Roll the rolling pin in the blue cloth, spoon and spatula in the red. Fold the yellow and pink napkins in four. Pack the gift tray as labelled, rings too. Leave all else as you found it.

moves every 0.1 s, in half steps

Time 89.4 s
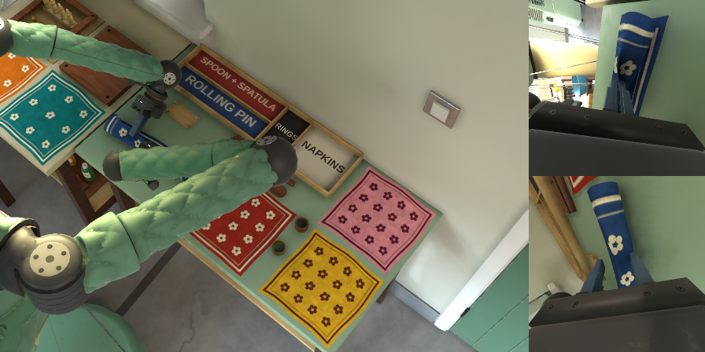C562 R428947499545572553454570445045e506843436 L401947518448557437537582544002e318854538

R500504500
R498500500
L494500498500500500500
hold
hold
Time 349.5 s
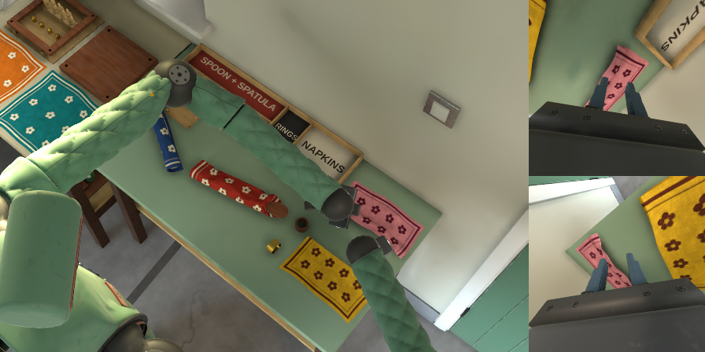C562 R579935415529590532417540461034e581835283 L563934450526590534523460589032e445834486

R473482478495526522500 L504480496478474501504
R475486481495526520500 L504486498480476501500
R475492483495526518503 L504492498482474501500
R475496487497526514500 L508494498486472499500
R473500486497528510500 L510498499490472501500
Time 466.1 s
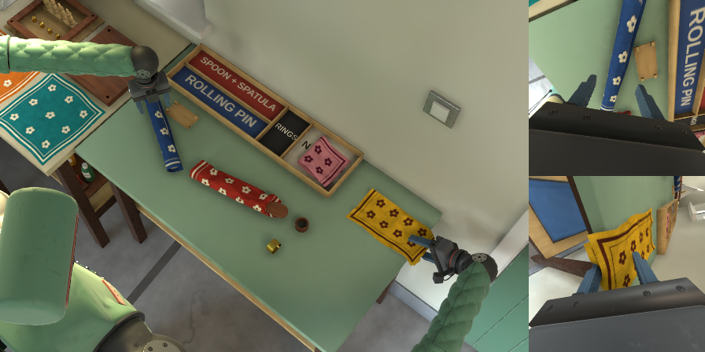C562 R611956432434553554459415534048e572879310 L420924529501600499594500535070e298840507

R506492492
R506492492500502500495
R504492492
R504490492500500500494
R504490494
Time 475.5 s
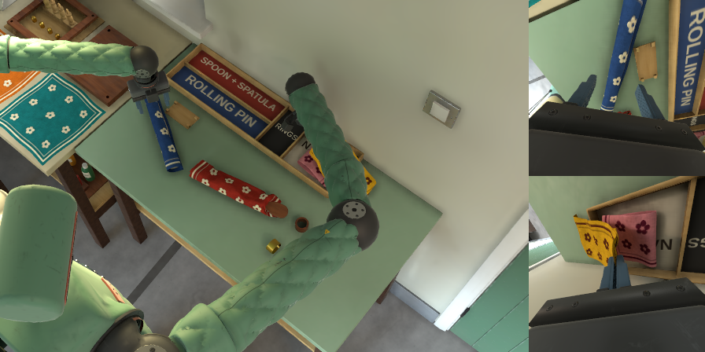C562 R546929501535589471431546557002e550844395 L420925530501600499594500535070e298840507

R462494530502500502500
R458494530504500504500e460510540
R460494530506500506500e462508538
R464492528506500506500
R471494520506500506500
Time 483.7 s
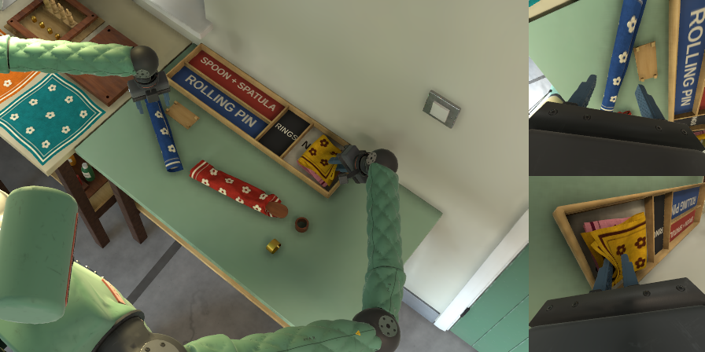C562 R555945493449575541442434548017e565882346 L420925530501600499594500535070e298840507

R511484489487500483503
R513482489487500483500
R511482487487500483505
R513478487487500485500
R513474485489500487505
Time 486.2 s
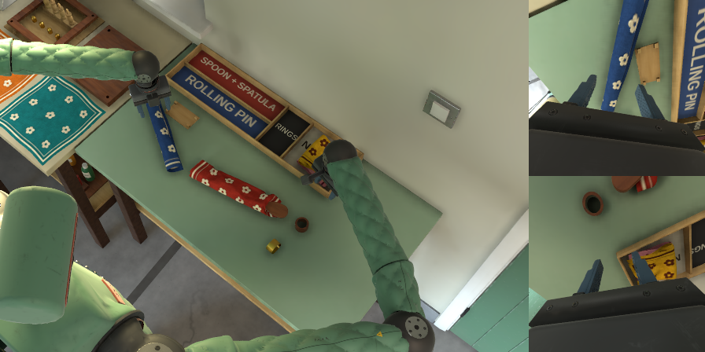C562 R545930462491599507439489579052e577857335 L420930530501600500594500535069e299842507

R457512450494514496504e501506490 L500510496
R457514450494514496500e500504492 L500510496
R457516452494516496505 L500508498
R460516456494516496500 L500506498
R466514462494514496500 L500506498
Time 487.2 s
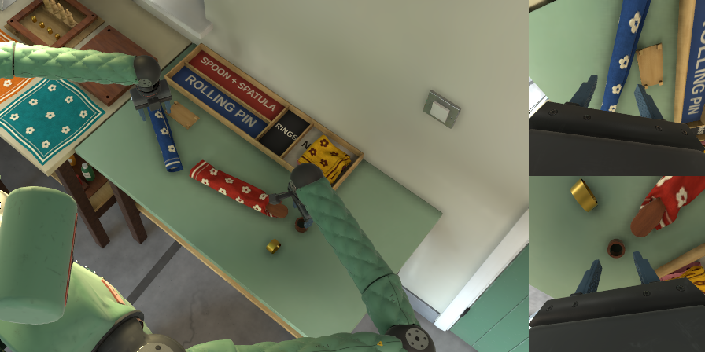C562 R530936446500600500457500590057e577860330 L420935530501600500594499535067e300844508

hold
R500502498 L500504496500500500496
R500510496 L502510494500500500493
R500518496 L502520494500502500500
R500524498500500500497 L502526494500502500496
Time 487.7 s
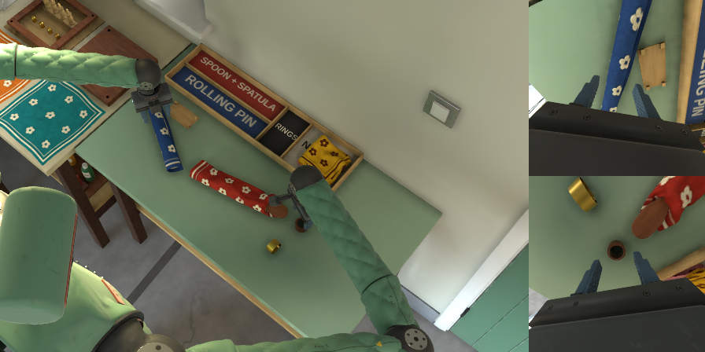C562 R530939446500600500457500590057e577861330 L421938529501600500594500534055e301845508

R500528498 L500528496
R500528496 L500526496
R500524496e495510512 L500526496e520510505
R500522496 L500526496
R500520498 L500524498
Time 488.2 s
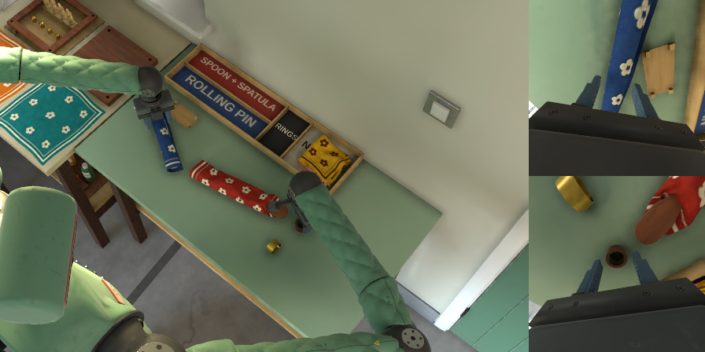C562 R530947445500600500457500590054e576864331 L421947529501600500594500534056e303847508

R500522498 L500526496
R500520498 L500524498
R500518498 L500520498
R500512498 L500514498
R498506498 L500508498
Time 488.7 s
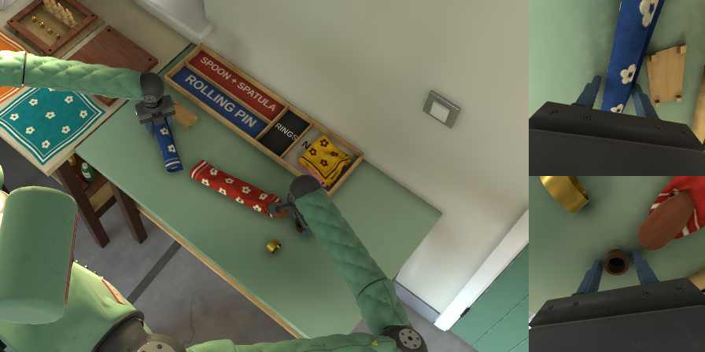C562 R530952445500600500457500590054e575867331 L421953529501600500594499534056e304850508

R498502498 L500502498
hold
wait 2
R500496498500500500471 L500496496500500500460
L500496496500500500460
L500496498500500500460
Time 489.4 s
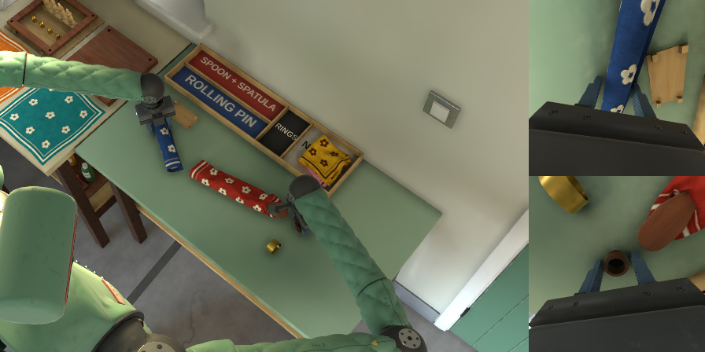C562 R530953446500600500457500590040e575867331 L421953529501600500594499534040e305850508

L498496498500500500460
L500496498500500500490
L500496498502500500490
L500496498502500500490
hold
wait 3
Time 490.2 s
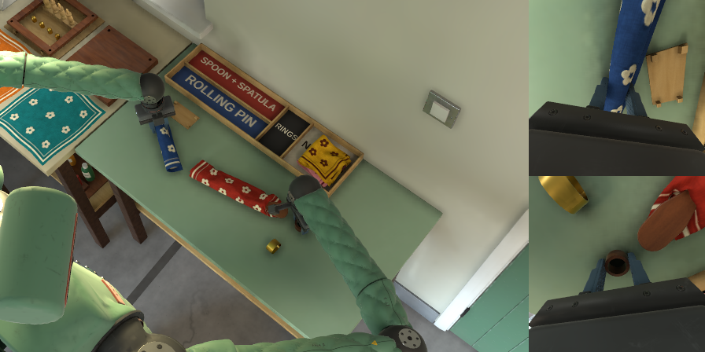C562 R530953446500600500457500590039e575867331 L421953529501600500594499534030e305850508

R500492498 L500492498
R500484498 L500484498
R502474500 L500472498500498500500
R502466500 L500464498
R502460502e503484512 L502458498500498500500
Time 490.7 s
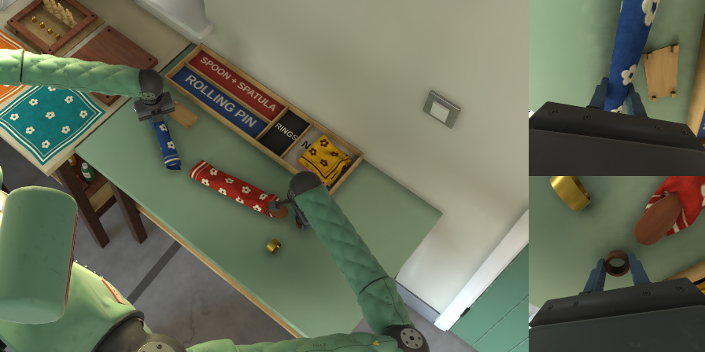C562 R530947446500600500457500590039e575865331 L421948529501600500594499535030e303849508

R500458502e503482514 L504456496500496500500
R502458504e503482514 L504456498
R502460504e501488514 L504458498500498500500
R502468504 L504464498500498500500
R502476504 L504472498500498502500
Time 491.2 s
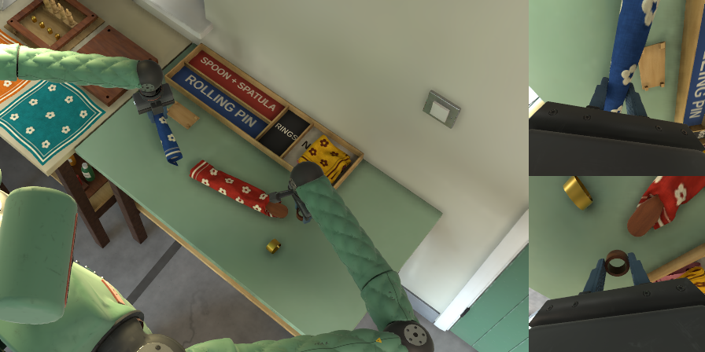C562 R530937448500600500457500590039e577860332 L422938529501600500593499537030e302846508

R502484504 L502482498
L502492498500498500500
hold
hold
hold
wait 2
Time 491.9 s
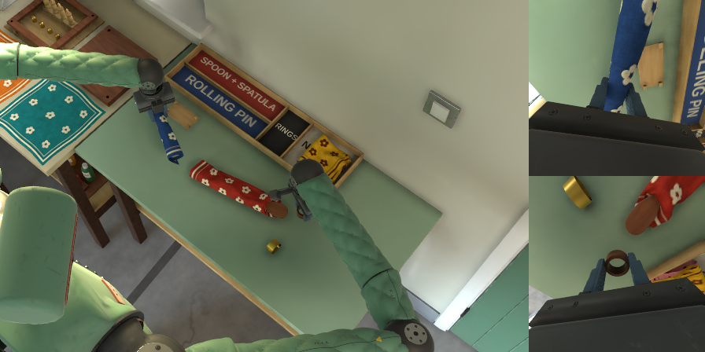C562 R530936448500600500457500590039e577860332 L422937529501600500592500538030e302845508

R500494506500496500500 L504490500500496500500
R499490518500494500500 L510486503500492500500
R498488530500492500500 L516486505500492500500
R496488540500490500500 L522486507500490500500e535498514
R495490548500490500500 L527486512500490500500e537502514
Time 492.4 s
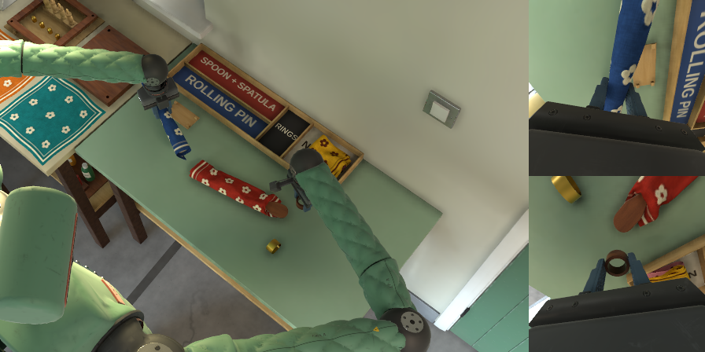C562 R530934456500600499451501587039e575859339 L426935531501600499589500545030e305845509

R493490558502490500500 L531486514502490500500e541508514
R492490566502490500500 L533488516502488500500
R492490572502488500500 L537486516500488500500
R490490576500488500500e469500582 L539486518500488500500
R490492578500488500500e467494586 L541488518500488500500
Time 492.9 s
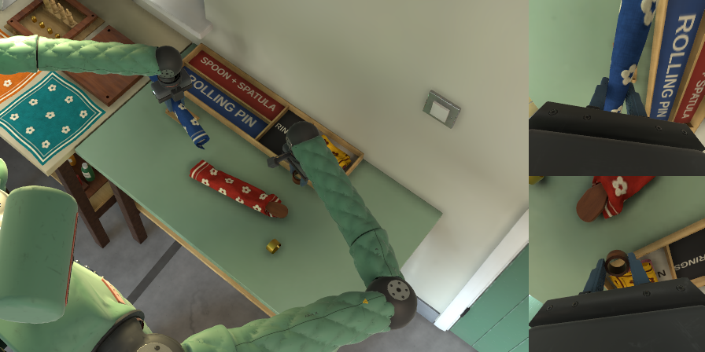C562 R527932476499600499442500581039e570859356 L436932537501600500584500554030e314846513

R490492578502488498500 L541490520502488500500
R490492580502488498500 L545490520502488500500
R492492578502488500500 L543490520500488500500
R490492576502488500500 L543490520500488500500
R490494574502488500500 L541490520502488500500
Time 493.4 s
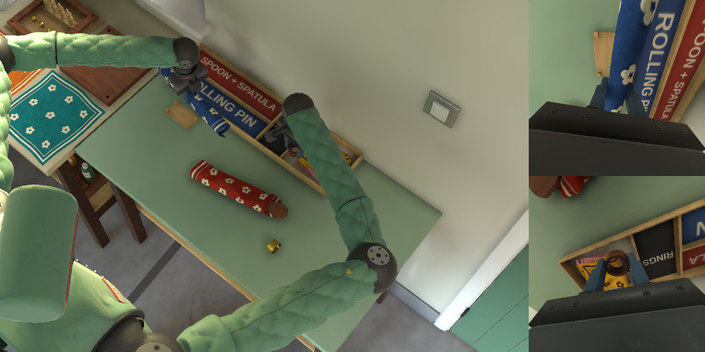C562 R525932498500600500433500574039e561858375 L448931543500600500577500564030e325847515

R492494570500490500500 L539492518502488500500
R495496560500490500500 L535494518500488500500e556504509
R495496554502490498500 L535494518500490500500
R497500550502492498500e453502559 L533494518502492498500
R499504546502494500500e453500559 L531500516502492500500
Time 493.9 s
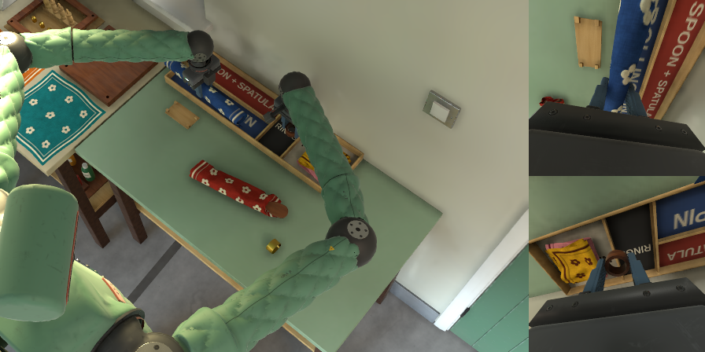C562 R523932515500600499427500568039e551857390 L457931549501600500571499571030e336848517

R497508548502496500500 L533504518500492500500
R499512546502496500500 L533508516500492500500
R500516542500494500500 L529508516500492500500
R500516536 L527508516502494500500
R499510526502496498500 L519504511502494500500
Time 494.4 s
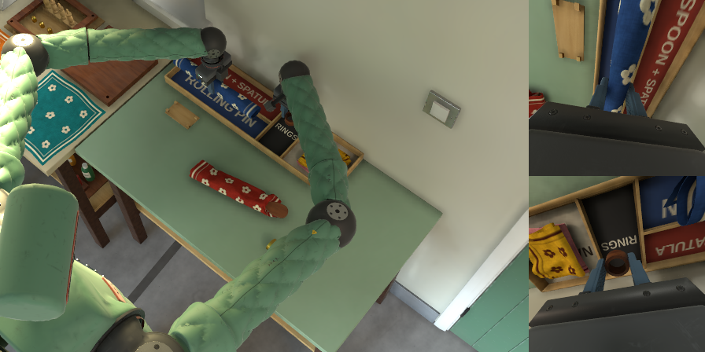C562 R523937527499600499424500565039e540858402 L466934554500600500566500575030e346850518

R499504514502496498500 L512502503500494500500
R500500504 L506498500
hold
L500494498
R500498498
L500496498
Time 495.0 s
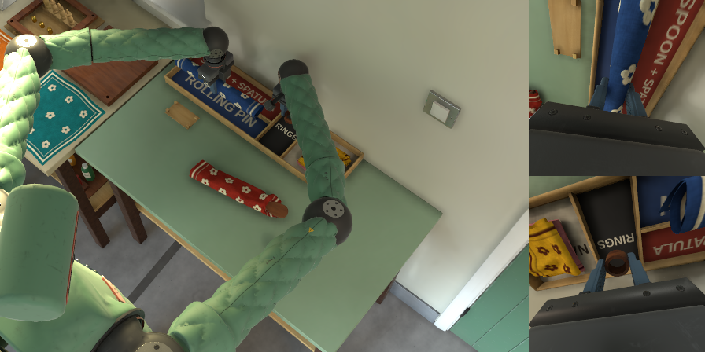C562 R523938529500600500423500564039e538859404 L467935555500600500564500577030e348851518

R500500498 L500502496
R500502496 L500510494
R500508496 L502518494
R500514498 L502526494
R500518498 L500528494
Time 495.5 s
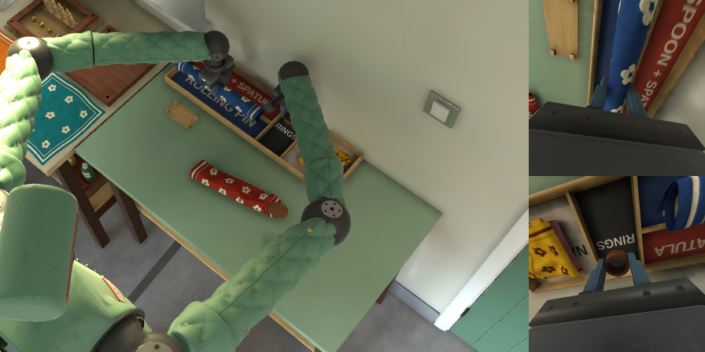C562 R523940529500600500423500564039e537860404 L467939554500600500564500577030e349853517

R500520498 L500526494
R500522496 L498522494
R500520496 L498516494
R502518498 L496516492e520512497
R500518498 L496516492
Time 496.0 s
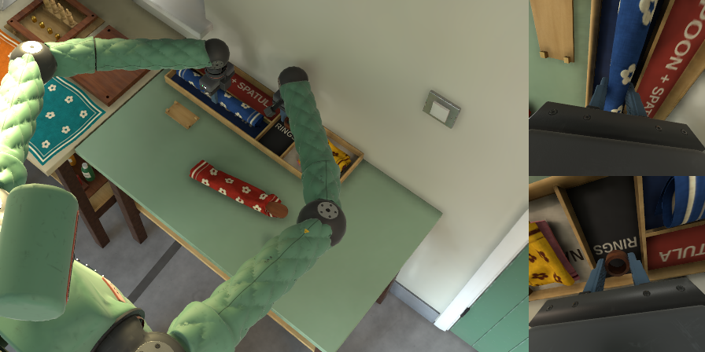C562 R523947529500600500423500564039e534864405 L467947553500600500564500577030e349856517

R500514496 L498512494
R500512496 L498512494
R500506498 L498510494
R498504498 L498506496
R498500498 L498502496
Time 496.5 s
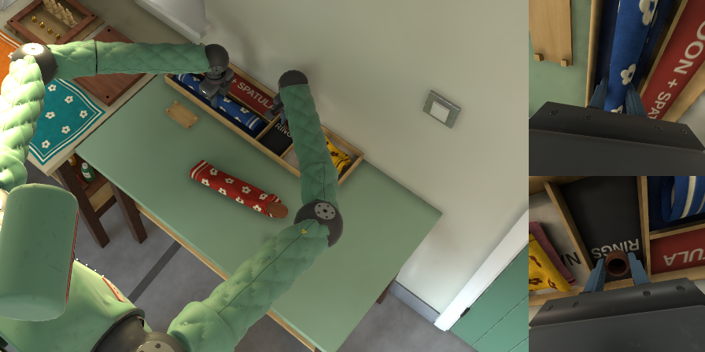C562 R523951529500600500423500564039e533865405 L466951553500600500564500577030e349858516

R500500498 L498502496
hold
R500498496 L500498498
hold
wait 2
R498498498500500500513 L500498498500500500514
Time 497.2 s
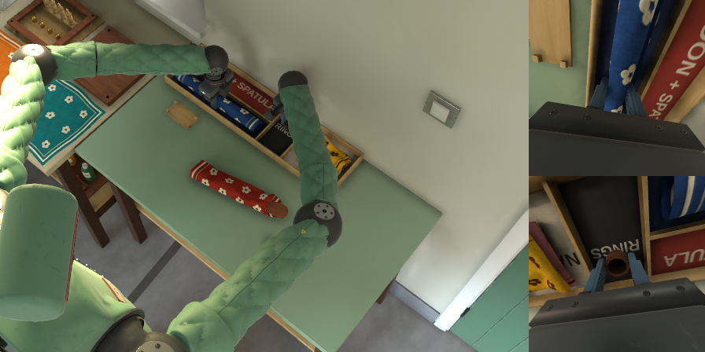C562 R523951529500600500423500564039e533866405 L466952552500600500564500577030e349858516

hold
hold
R500498496
hold
hold
